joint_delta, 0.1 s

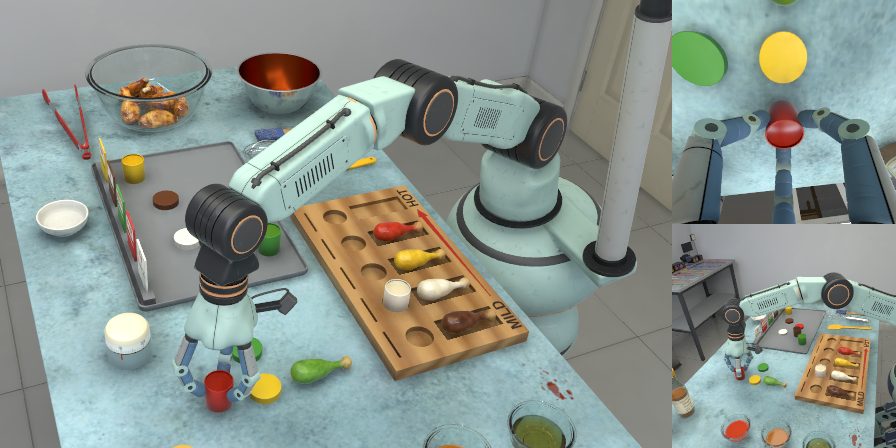R joints -23 48 45 0 70 -37, 620 279 40, 9 10 -99, 50 86 13, 34, tips 0 -25 146, 22 12 146, -22 12 146. Torso joints 216. Base. Camera 822 978 871, -36 -71 -61, -91 41 7

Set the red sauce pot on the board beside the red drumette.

R500462529500508499485t500509497i487493495m512493495 B500500500
